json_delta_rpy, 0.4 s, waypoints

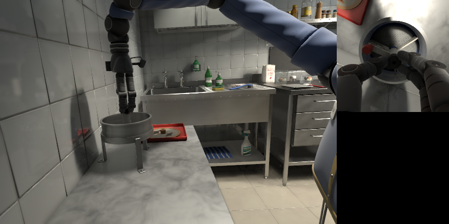R 758 2 1019, 1 0 -100, -72 70 0, 16, tips 0 -20 176, 15 18 178, -15 19 177. Camera 345 583 1147, 39 -89 -22, -92 -39 -5

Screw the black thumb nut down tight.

{"arm": {"position": {"x": -2.2, "y": 0.4, "z": -0.2}, "rotation": {"roll": 0.1, "pitch": 0.0, "yaw": -46.0}, "grip": 0.01, "thumb": {"thumb_x": 0.0, "thumb_y": 18.3, "thumb_z": -7.5}, "index": {"index_x": 0.0, "index_y": -12.1, "index_z": -4.3}, "middle": {"middle_x": 0.0, "middle_y": -12.3, "middle_z": -4.4}}}
